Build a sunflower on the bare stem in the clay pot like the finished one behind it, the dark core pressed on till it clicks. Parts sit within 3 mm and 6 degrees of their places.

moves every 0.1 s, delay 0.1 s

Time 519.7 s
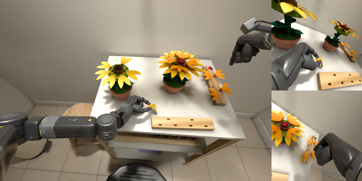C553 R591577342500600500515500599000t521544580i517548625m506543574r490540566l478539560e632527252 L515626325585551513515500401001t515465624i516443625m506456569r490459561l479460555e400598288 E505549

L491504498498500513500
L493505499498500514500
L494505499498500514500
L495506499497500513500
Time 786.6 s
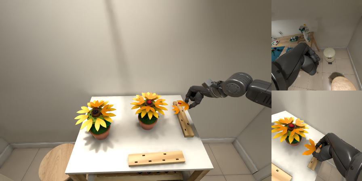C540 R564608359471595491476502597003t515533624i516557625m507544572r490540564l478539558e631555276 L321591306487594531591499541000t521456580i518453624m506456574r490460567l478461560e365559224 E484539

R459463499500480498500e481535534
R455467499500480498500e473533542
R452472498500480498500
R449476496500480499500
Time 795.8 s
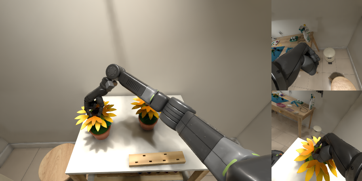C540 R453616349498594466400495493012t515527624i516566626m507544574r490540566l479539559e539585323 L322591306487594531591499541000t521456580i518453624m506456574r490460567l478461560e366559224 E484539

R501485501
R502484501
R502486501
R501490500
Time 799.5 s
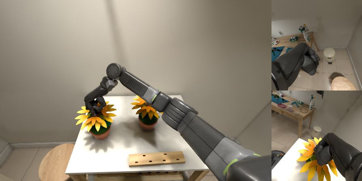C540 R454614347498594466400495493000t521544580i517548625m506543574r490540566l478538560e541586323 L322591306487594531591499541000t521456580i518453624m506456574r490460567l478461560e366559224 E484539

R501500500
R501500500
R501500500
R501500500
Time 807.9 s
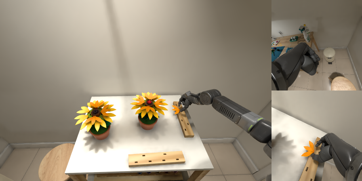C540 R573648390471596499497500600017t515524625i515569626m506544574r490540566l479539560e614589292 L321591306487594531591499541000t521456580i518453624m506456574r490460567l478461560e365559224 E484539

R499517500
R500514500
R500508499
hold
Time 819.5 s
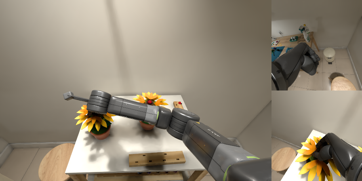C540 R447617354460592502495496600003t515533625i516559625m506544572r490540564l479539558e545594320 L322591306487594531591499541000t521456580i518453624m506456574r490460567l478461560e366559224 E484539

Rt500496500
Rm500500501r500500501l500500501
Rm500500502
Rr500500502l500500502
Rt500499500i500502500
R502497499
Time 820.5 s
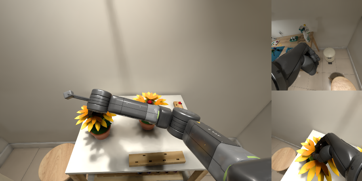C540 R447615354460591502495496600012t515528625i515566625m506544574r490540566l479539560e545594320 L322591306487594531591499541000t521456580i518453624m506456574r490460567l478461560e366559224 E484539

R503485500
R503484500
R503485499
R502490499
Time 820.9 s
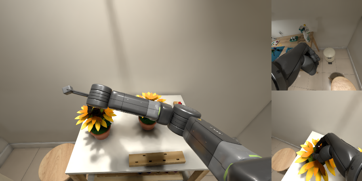C540 R448610354460591502495496600012t515528625i515566625m506544574r490540566l479539560e545591321 L322591306487594531591499541000t521456580i518453624m506456574r490460567l478461560e366559224 E484539

hold
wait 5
Rt505501500i500504501m500500501
Rt528514497i499523500m499502517r500499505l500500501
Rt547533485i503551491m497527545r498509535l499500516
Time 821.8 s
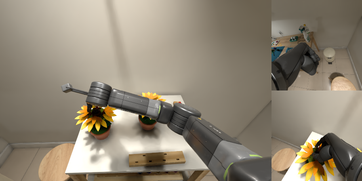C540 R448609354460591502495496600012t516528625i515567626m506544574r490540566l479539560e545590322 L322591306487594531591499541000t521456580i518453624m506456574r490460567l478461560e366559224 E484539

Rt545550468i508565477m496579544r494552553l493522540
Rt520557457i511552473m497599514r492596530l483565536
Rt495546463i509526481m501580481r494588500l482580508
Rt486527479i504508491r499549482l485559485
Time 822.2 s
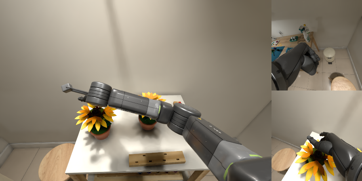C540 R448609354460591502495496600033t570577595i522634607m502616626r484589622l473562601e545590322 L322591306487594531591499541000t521456580i518453624m506456574r490460567l478461560e366559224 E484539

Rt492509493i500499501m502511490
Rt497494505i494477518m500483512r501494504l498504496
Rt495479512i491445529m499428519r502454516l502479513
Rt485465512i492419521m501399486r505414496l512438512
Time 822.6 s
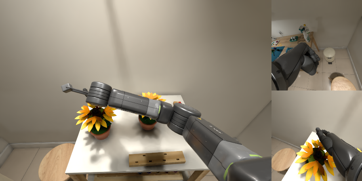C540 R448609354460591502495496600026t558601577i524636605m504648608r483636605l458621587e545590322 L322591306487594531591499541000t521456580i518453624m506456574r490460567l478461560e366559224 E484539

Rt473457502i498430506m503419456r507417458l519423482
Rt472462496i501459497m503464455r506452451l515445460
Rt479475493i501486497m501493478l510480465
Rt491490496m500499493
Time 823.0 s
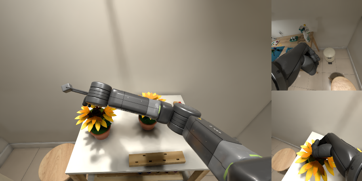C540 R448609354460591502495496600000t533556585i517552626m506544582r490541578l475540577e545590322 L322591306487594531591499541000t521456580i518453624m506456574r490460567l478461560e366559224 E484539

Rt496497496r500500494l501500494
Rt498499499i500498499e502491504
Re505479510
Rl500500499e507468514
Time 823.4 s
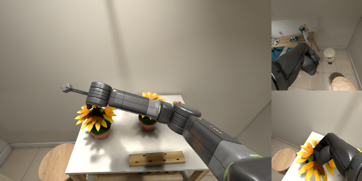C540 R448609354460591502495496600000t522545581i517548625m506543575r490540567l478539561e545589322 L322591306487594531591499541000t521456580i518453624m506456574r490460567l478461560e366559224 E484539

Ri500499500e507464514
Ri500498500e505463512
Ri500499500e503463510
R501498499i500501500e501462508
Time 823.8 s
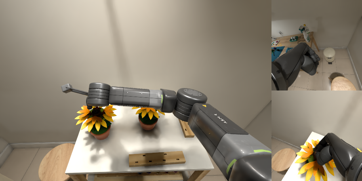C540 R448609354460591502495495600000t521545581i517547624m506543575r490540566l478539560e548576328 L322591306487594531591499541000t521456580i518453624m506456574r490460567l478461560e365559224 E484539

Re500462506
hold
hold
hold
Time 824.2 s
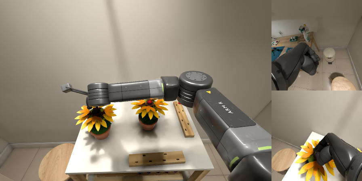C540 R448608354460591502495495600000t521544581i518546624m506543575r490540566l478539560e549562330 L322591306487594531591499541000t521456580i518453624m506456574r490460567l478461560e366559224 E484539

hold
R506490500498503500500e501491501
R511481500497507499500e502487501
R516480501494511499500e502487501
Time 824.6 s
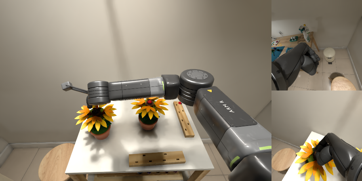C540 R449606354460591501498497600000t521544581i518546624m506543575r490540566l478539560e549561330 L322591306487594531591499541000t521456580i518453624m506456574r490460567l478461560e366559224 E484539

R518485500491515499500
R519491501489517499500
R519492502489517499500
R520497502489516500500
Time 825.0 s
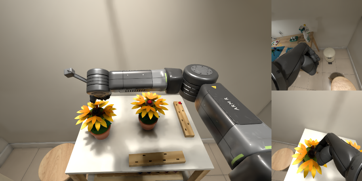C540 R456601355461592498518510598000t521544581i518546624m506543575r490540566l478539560e550557331 L322591306487594531591499541000t521456580i518453624m506456574r490460567l478461560e365559224 E484539

R521498502490516501500
R522500501490516502500
R522501501490516502500
R521504501489516502500
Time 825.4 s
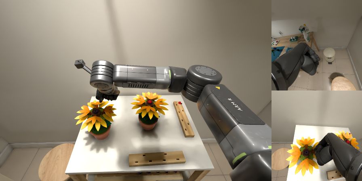C540 R464601355458591494539524589000t521544581i518546624m506543575r490540566l478539560e553558331 L322591306487594531591499541000t521456580i518453624m506456574r490460567l478461560e365559224 E484539

R520505502490516503500
R520507502490516504500e512506499
R519508501491515505500e513506499
R518510501491515505500
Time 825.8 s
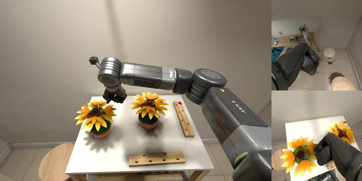C540 R471604356452588491557538573000t521544581i518546624m506543575r490540566l478539560e557561330 L322591306487594531591499541000t521456580i518453624m506456574r490460567l478461560e365559224 E484539

R517512500492515505500
R514512500494514504500
R511512499496511503500
R509513499497508502500
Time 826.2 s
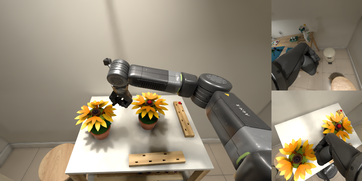C540 R477608356445583493567548557000t521544581i518546624m506543575r490540566l478539560e562565329 L322591306487594531591499541000t521456580i518453624m506456574r490460567l478461560e365559224 E484539

R508515500498506502500
R506517500
R505516499
R503510499
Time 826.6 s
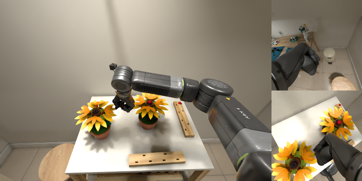C540 R479615357443582495570551550000t521544581i518546624m506543575r490540566l478539560e565569329 L321591306487594531591499541000t521456580i518453624m506456574r490460567l478461560e365559224 E484539

hold
hold
R501499499
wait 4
R501499499500501500500
hold
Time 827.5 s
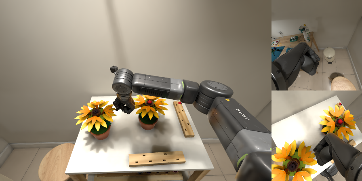C540 R479617357443582495569551551000t521544581i518546624m506543575r490540566l478539560e565571328 L322591306487594531591499541000t521456580i518453624m506456574r490460567l478461560e365559224 E484539

hold
hold
R501505500
R500512500501501499500
R499515499
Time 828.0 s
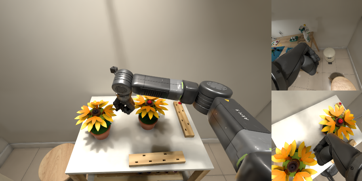C540 R479618357443582495570551550000t521544581i518546624m506543575r490540566l478539560e565571328 L322591306487594531591499541000t521456580i518453624m506456574r490460567l478461560e365559224 E484539

R498513498e497504499
R497510499e496502500
R496506499
R495502498
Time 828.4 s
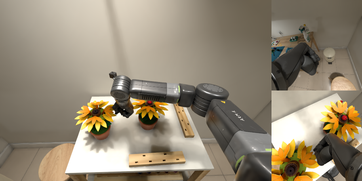C540 R478624357444583497571550550000t521544581i518546624m506543575r490540566l478539560e564573328 L322591306487594531591499541000t521456580i518453624m506456574r490460567l478461560e365559224 E484539

R495499498
R497498499
R500497500
R501496500
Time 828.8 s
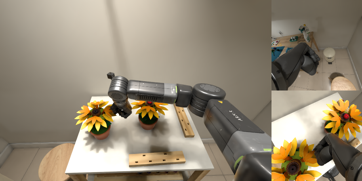C540 R476624356444583497571550550000t521544581i518546624m506543575r490540566l478539560e561573328 L322591306487594531591499541000t521456580i518453624m506456574r490460567l478461560e365559224 E484539

R501496499
R501496499
R501496499
R501495499
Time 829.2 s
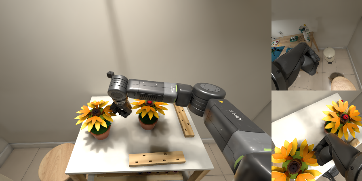C540 R476623356444583497571550550000t521544581i518546624m506543575r490540566l478539560e561573328 L322591306487594531591499541000t521456580i518453624m506456574r490460567l478461560e365559224 E484539

R500495499
R500495500
R500496500
R500495500
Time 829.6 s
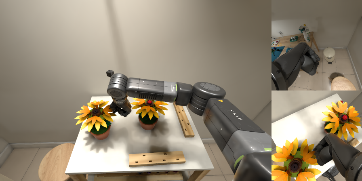C540 R475621356444583497571550550000t521544581i518546624m506543575r490540566l478539560e561572328 L322591306487594531591499541000t521456580i518453624m506456574r490460567l478461560e365559224 E484539

R500495499
R500495499
R500495499
R500495499
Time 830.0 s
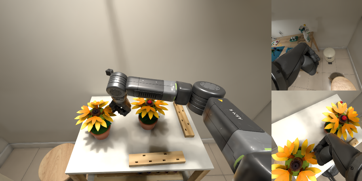C540 R475620356444583496571550550000t521544581i518546624m506543575r490540566l478539560e561572329 L322591306487594531591499541000t521456580i518453624m506456574r490460567l478461560e365559224 E484539

R499496499
R499496499
R499496500
R499496500
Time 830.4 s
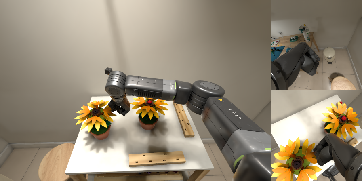C540 R474618356444583497571550550000t521544581i518546624m506543575r490540566l478539560e560571329 L322591306487594531591499541000t521456580i518453624m506456574r490460567l478461560e365559224 E484539

R499496499
hold
hold
hold
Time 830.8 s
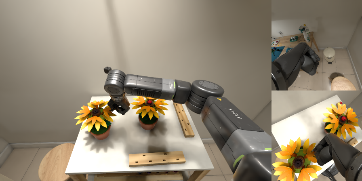C540 R473618356444583497571550550000t521544581i518546624m506543575r490540566l478539560e559571329 L322591306487594531591499541000t521456580i518453624m506456574r490460567l478461560e365559224 E484539

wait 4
R502499500
R503498500
R504498500
R504498500
R505499500
R506498500
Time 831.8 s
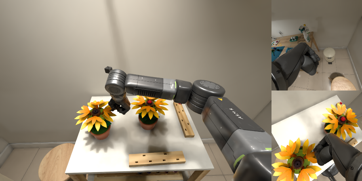C540 R474617357444583497571550550000t521544581i518546624m506543575r490540566l478539560e560571329 L322591306487594531591499541000t521456580i518453624m506456574r490460567l478461560e365559224 E484539

R507498500
R509497500
R510497500
R510497500
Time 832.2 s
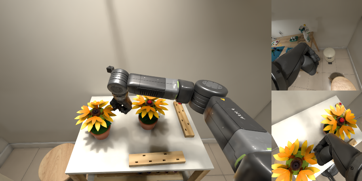C540 R477617357444583497571550550000t521544581i518546624m506543575r490540566l478539560e562570329 L322591306487594531591499541000t521456580i518453624m506456574r490460567l478461560e365559224 E484539

R507498500
hold
hold
hold
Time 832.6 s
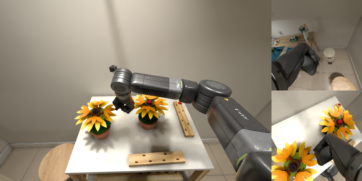C540 R479616357444583497571550550000t521544581i518546624m506543575r490540566l478539560e564570328 L321591306487594531591499541000t521456580i518453624m506456574r490460567l478461560e365559224 E484539

hold
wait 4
R500491498501496497500
R498484497503492494500
R496482497505488492500e487482504
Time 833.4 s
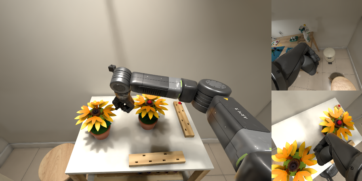C540 R479614357446584495570548553000t521544581i518546624m506543575r490540566l478539560e564570329 L321591306487594531591499541000t521456580i518453624m506456574r490460567l478461560e365559224 E484539

R495486496506486490500e487483503
R494489496507485489500e485484503
R494491495507485489500
R494491494508485490500
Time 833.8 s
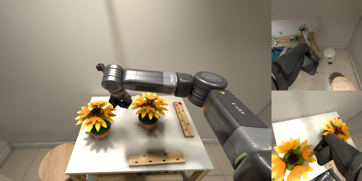C540 R477610355460591494564533569000t521544581i518546624m506543575r490540566l478539560e559563330 L321591306487594531591499541000t521456580i518453624m506456574r490460567l478461560e365559224 E484539

R493490493509485491500
R493493493509485491500
R492494493510485491500
R492495492510485492500
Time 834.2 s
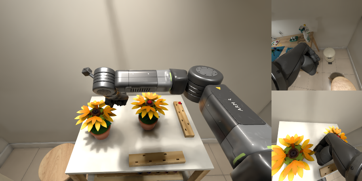C540 R474607353474596498551516585000t521544581i518546624m506543575r490540566l478539560e554559331 L322591306487594531591499541000t521456580i518453624m506456574r490460567l478461560e365559224 E484539

R492495491510485492500
R492496491511485493500
R492497492511486493500
R492498491512486494500e490490499
